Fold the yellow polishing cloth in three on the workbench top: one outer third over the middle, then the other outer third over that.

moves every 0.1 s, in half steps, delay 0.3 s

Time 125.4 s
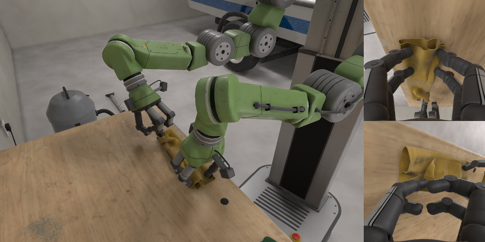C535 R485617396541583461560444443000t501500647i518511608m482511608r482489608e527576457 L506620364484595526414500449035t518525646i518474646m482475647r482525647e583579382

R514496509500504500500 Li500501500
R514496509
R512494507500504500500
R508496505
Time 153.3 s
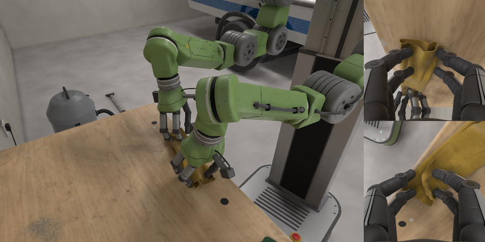C535 R497620402513599491464496407025t518479646i518520647m482522647r482477646e545577456 L506620364484595526414500449035t518525646i518474647m482475647r482525647e583579382

R504498500500502500500
hold
R502500501
hold
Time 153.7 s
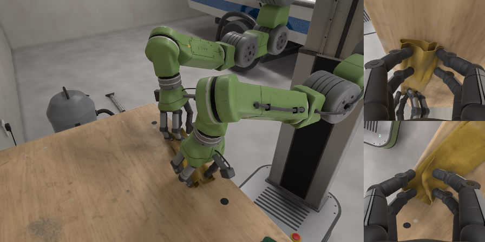C535 R497620402513599489459496409025t518479646i518521647m482521646r482479647e546578457 L506620364484595526414500449035t518525646i518475647m482475647r482525647e583579382

hold
R502492497503488499500t500502500i500497500m500498500r500503500
R501486491503474499500t500504500i500495500m500495500r500505500
R500488486504458498500i500495500r500505500 Li500499500
R500496486503450495500t500504500i500496500m500495500r500504500
R500502486503452495500i500495499m500496499r500504499
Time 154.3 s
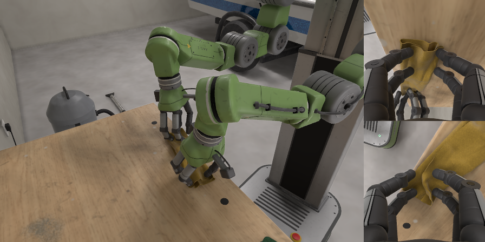C535 R497620402513599490461496408025t518479646i518520647m482521646r482479647e546578457 L506620364484595526414500449034t518525646i518475647m482475647r482525647e583579382

R499506487502462497500t500509497i500486495m500486495r500514495
R501508491501478498500t500501500i500498500m500499500r500502500
R502508497500490500500t500505498i500492497m500492497r500508497
Rt500497502i500507503m500506503r500494503
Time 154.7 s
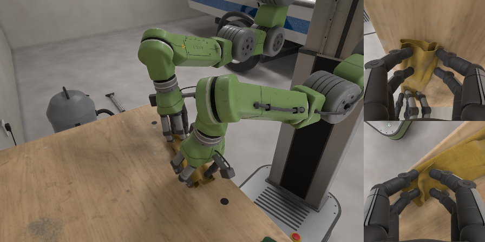C535 R497619399518598497491499400014t518484646i518514647m482515646r482485646e542571452 L506620364484595526414500449035t518525646i518474647m482475647r482525647e583579382

Ri500506502r500494503
R502500501m500507503r500492503
Rm500507502
Rr500494501
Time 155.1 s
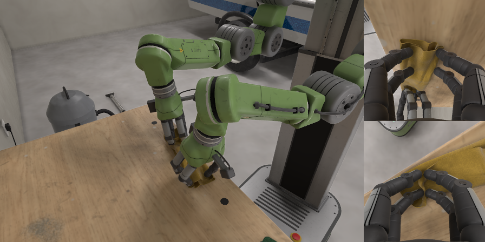C535 R496620398519598500502500400003t518489645i518507644m482509644r482491645e541570450 L506620364484595526414500449035t518525646i518474647m482475647r482525647e583579382

Rm500506502
Rr500495501
Rm500505502
Rm500505502 Li500501500
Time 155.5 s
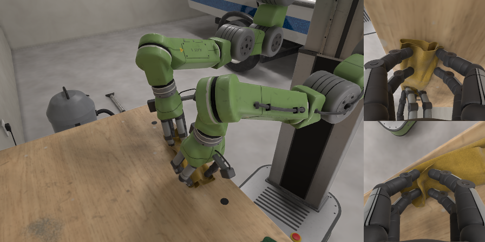C535 R496620398519598500502499400012t518486647i518514647m482514646r482486647e541570450 L506620364484595526414500449035t518525646i518474647m482475647r482525647e583579382

Rt500498500i500503500m500507502r500495501
R504502505500504500500t500492500i500508500m500514501r500488501
R505504508500506500500t500487500i500513500m500521500r500481500
R505502508500508500500t500488500i500512500m500522500r500486499
R505502508498508499500t500493500m500519500
R505502508498508499500m500512500r500494500
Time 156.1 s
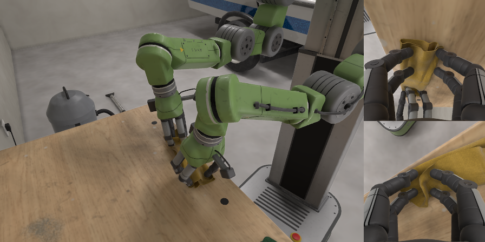C535 R496620398518598499500499400022t518481647i518519647m482519647r482478647e541570450 L506620364484595526414500449034t518525646i518475647m482475647r482525647e583579382

R505502508498506499500m500506500r500497500 Li500499500
R505500508500506500500m500502500r500497501
R505500508500506500500m500498501
R503502507498506499500m500496501
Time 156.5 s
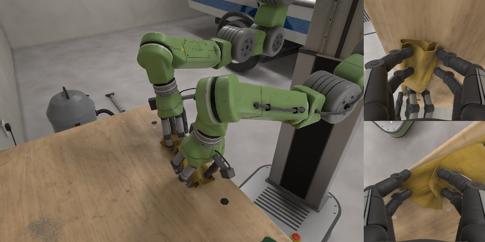C535 R497620399518598497495498400041t518471647i518528647m482539646r482469646e542572452 L506620364484595526414500449034t518525646i518475647m482475647r482525647e583579382

R503502507498504499500m500494501r500498502e500498504 Le498500499
R503502507m500493500
R504502505500502500500m500493500
Rm500493499
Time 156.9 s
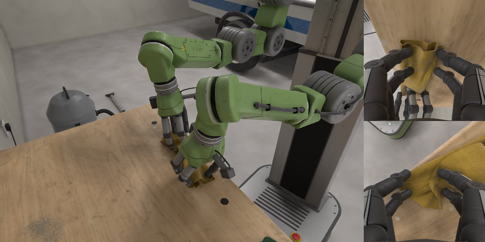C535 R497620400518598496492497400041t518471647i518529647m482537647r482470646e543573453 L506620364484595526414500449035t518525646i518474647m482475647r482525647e583579382

Rm500494499
Li500501500
Rm500497500
Rm500500501
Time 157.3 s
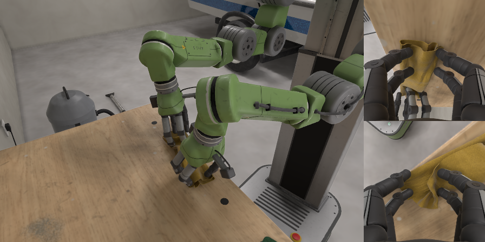C535 R497620401518598496491497400041t518471647i518529647m482530647r482472647e543572454 L506620364484595526414500449035t518525646i518474647m482475647r482525647e583580382

R502502501m500501500
R496502500
R489502495m500501500
R484502492
R480502490
R480502490r500499500
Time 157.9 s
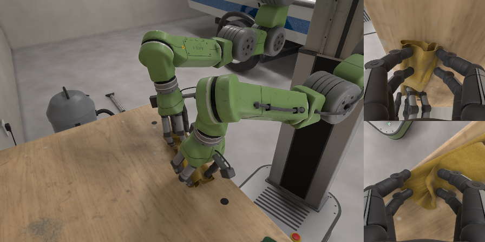C535 R497620400518598496491497400041t518471647i518529647m482528646r482471647e543572454 L506620364484595526414500449034t518525646i518475646m482475647r482525647e583580382

R482502491
R485502493 Li500499500
R487500494r500501500
R492494495
